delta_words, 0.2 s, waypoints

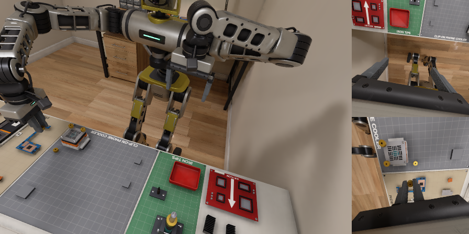R -395 469 371, 0 100 0, -10 0 -99, 14. L 72 311 433, 0 100 0, -93 0 38, 110. Base. Camera 571, 9 70 71, 99 -13 0

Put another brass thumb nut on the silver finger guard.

R right 44 up 2 near 6 ccw 26 close 6 L right 0 B500500500
